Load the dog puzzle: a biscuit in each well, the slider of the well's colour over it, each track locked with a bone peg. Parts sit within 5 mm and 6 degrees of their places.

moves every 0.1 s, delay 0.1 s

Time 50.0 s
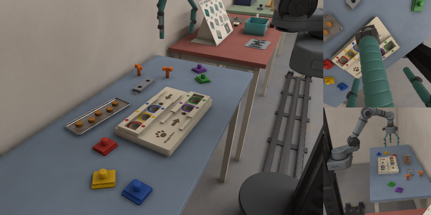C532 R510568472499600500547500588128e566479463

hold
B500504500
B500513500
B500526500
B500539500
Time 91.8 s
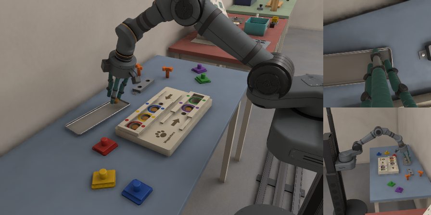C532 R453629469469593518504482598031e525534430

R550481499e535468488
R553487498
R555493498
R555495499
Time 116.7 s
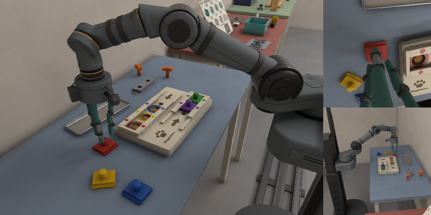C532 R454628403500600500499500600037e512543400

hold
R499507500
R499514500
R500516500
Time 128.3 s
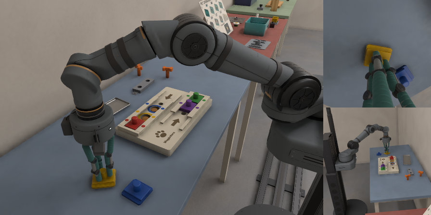C532 R461633370500600500545500589021e517541378

R517474535500493500500
R521477543500492500500
R522480544500491499500e518478522
R522484546500490499500
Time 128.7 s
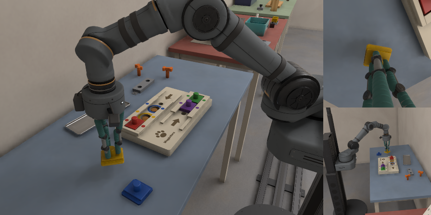C532 R468622385499600500535501594021e526529387

R522487545501490499500
R522488547501490499500
R522489547500490499500
R522491547500490499500
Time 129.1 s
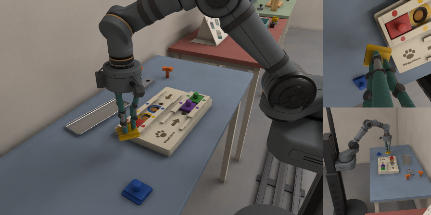C532 R477616405499600500520500598021e534521397

R523493547500490499500
R523494548500490499500
R522495548500490499500
R522496548500490499500
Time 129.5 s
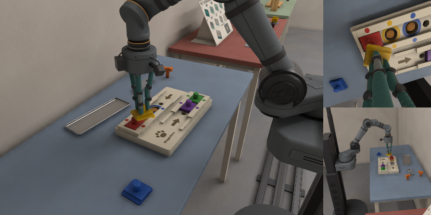C532 R487613426499600500505500600021e539517408

R523498548500490500500
R523499548500490500500
R523501547500490500500e507500524
R522503547501490500500
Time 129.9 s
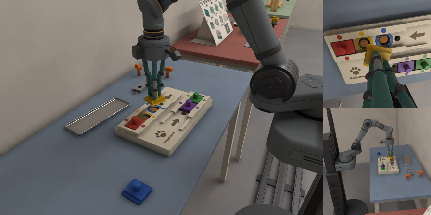C532 R497612447499600499490501599021e544516420

R522504547501490500500
R522506547501490499500
R522509547500491500500
R522512547500491500500
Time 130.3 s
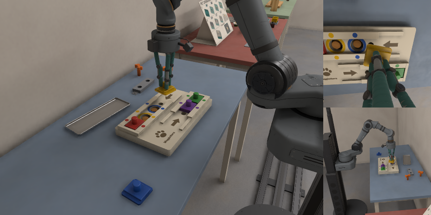C532 R505614465500600500477500597021e546516429

R521514545500491500500
R518516540501491500500
R515516533501493500500
R511512523501495500500
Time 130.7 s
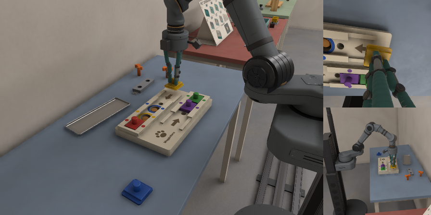C532 R515621486500600499462501593021e548521446

R507508514501497500500
hold
R501501501500500500500
hold
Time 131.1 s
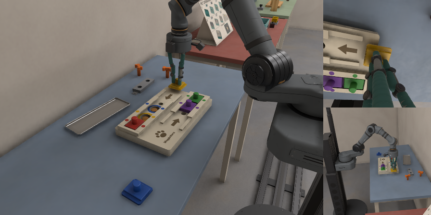C532 R518624491500600500459500591021e548522449

hold
R498506497501499500500
R496512493
R493510487
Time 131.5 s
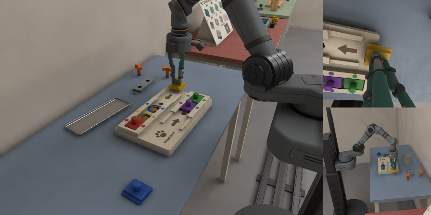C532 R517626490500600500458500591021e547523449

R490503482
R487500477
R483500472500500500510
R479500466500500500505
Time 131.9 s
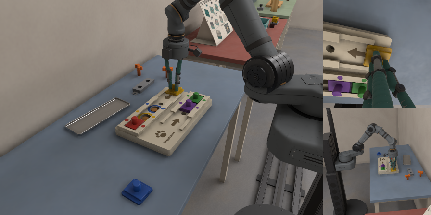C532 R512628482500600501458499591021e544522443

R477500461
R476499458e489501470
R475500457
R475500458
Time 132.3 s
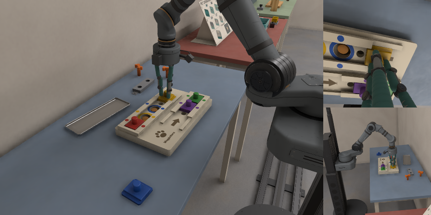C532 R502628465500600501458499591026e539522431

R475500459
R475500459
R477500460
R481500467
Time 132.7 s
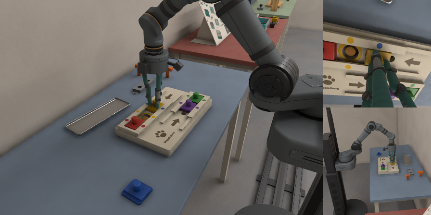C532 R492628447500600501458499591026e534523420

R485500476
R490500484
R494500490
R497500495500500500500
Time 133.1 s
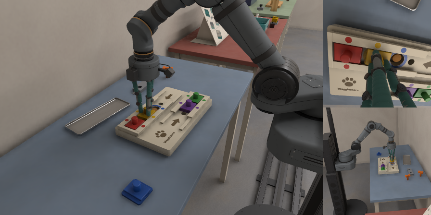C532 R486628437500600501458499591026e532524416

hold
hold
hold
hold
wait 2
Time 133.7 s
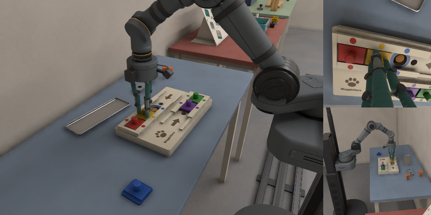C532 R486628436500600501458499591026e532524415

R500500501
hold
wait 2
R500500500500500500508
hold
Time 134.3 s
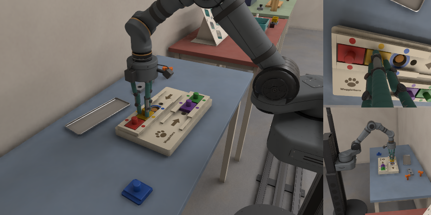C532 R485628436500600501458499591026e532524415

hold
hold
R500494499
R500483499
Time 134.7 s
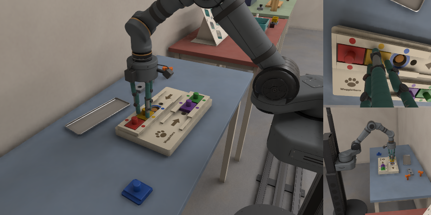C532 R486628436500600501458499591034e532523415

R500477489500496500500
R500479471500491500500
R499487455500487500503
R500495448500486499500
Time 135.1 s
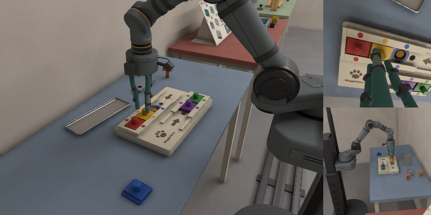C532 R485619428499600501450499587034e536519408

R499502448500485499500
R499505448500485500500
R499507448499485500500
R500508448499485500500
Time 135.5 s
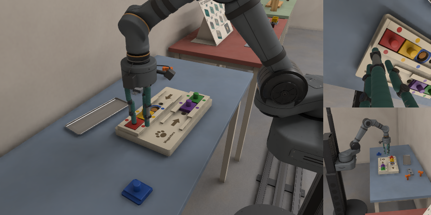C532 R485620405500600501432499574037e537518396

R500509449500485500500e499505469
R499509449500485500500
R499509448499485500500
R499509449499485500500
